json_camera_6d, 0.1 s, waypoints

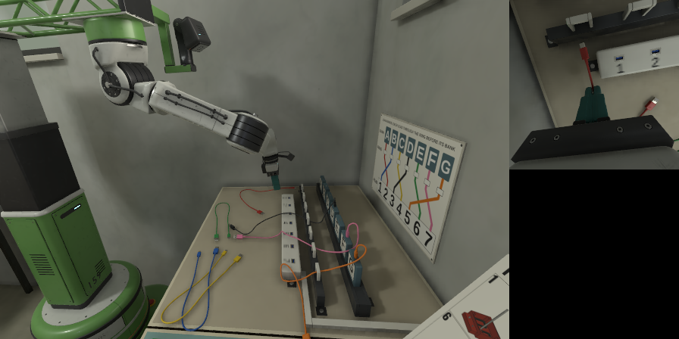R 99 77 1048, 22 91 34, -10 37 -92, 3. Base. Camera 514, -6 -93 -36
{"arm": {"position": [0.099, 0.077, 1.048], "rotation": [0.969, -0.171, -0.177, -0.105, 0.366, -0.925], "gripper": 0.003}, "base": [0.000, 0.000, 0.000]}

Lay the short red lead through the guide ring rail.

{"arm": {"position": [0.099, 0.077, 1.048], "rotation": [0.969, -0.166, -0.182, -0.112, 0.362, -0.925], "gripper": 0.000}, "base": [0.000, 0.000, 0.000]}
